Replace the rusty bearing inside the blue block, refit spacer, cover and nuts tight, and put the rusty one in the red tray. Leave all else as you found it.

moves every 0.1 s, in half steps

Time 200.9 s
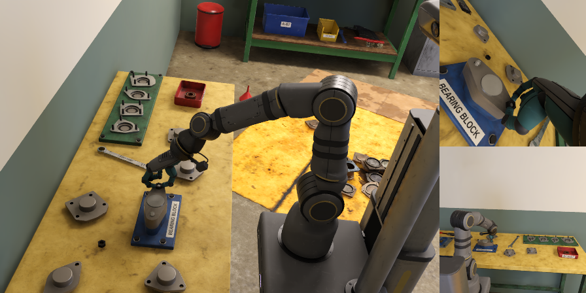C535 R485695469497600500400497493006t515526590i516551592m505538553e577612455

R504502501499564502500
R504502498500560500500
R504502498500560500500
R504502498500560500500
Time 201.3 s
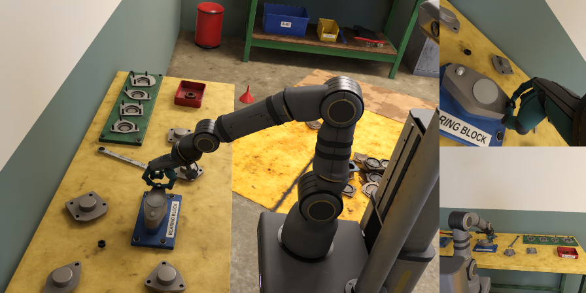C535 R485695469497600501404497528005t515527590i516551592m505538553e580612453

R504502498502564501500
R504502498502572501500
R502502497502586501500
R501502498502604501500
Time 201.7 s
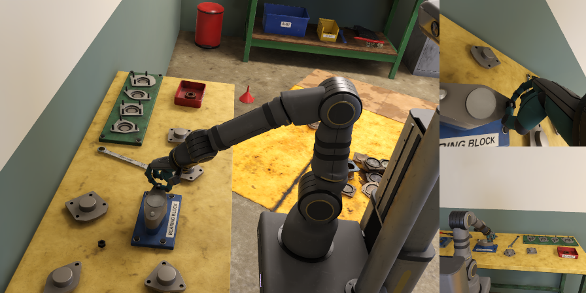C535 R485696469498600502424497565005t515527590i516552592m505538553e578612452

R501502498502620501500
R502502497502630501500
R501502496502636501500t503515492i502483490
R501502496500638500500
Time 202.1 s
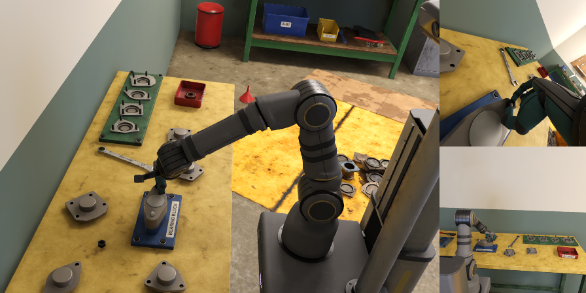C535 R486696469499600503487497599006t515526590i516551592m505538553e565615452

R499502497501638498500
R499502497501638498500
R499502497501638498500
R499502497500638500500
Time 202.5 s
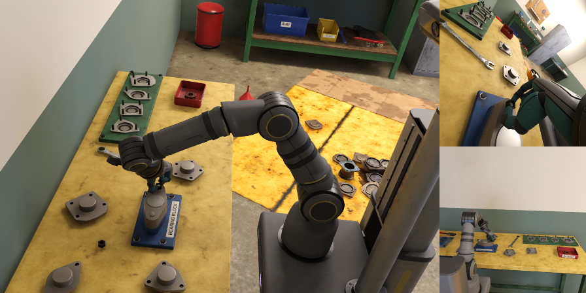C535 R486696468502600503561497579006t516526590i515551592m505538553e547623452

R498502499500624500500
R498502499501586498500
hold
hold
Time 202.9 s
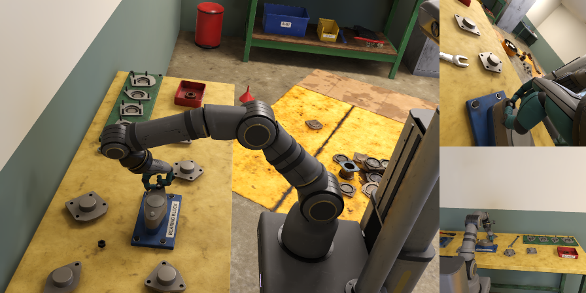C535 R485696468503600502590497544006t516526590i515551592m505538553e538631454

hold
hold
Rt501510495i502489493
R500500500500498500500t500503499i500497499
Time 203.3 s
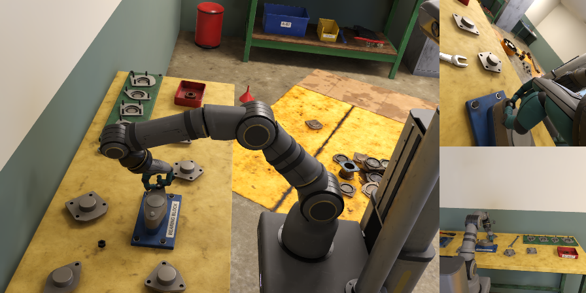C535 R486696468503600502590497543006t516526590i515551592m505538553e537631454

Rt500499500i500501500
R500498500500490500500t500498500i500502500
R499496502500452500500t500497500i500502500
R501496503500410500500t500497500i500502500
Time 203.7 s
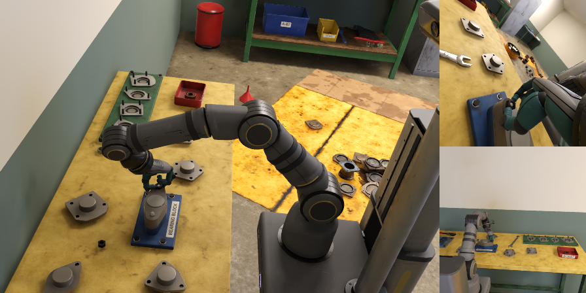C535 R485695468503600502584497555010t516523590i515554592m505538553e538630453

R501496503500376500500t499495500i499507499m500499502
R503498502500362500500t498497500i499507499m500500505
R503498502501358498500i499504499m500500505
R502498504501356498500m500500505
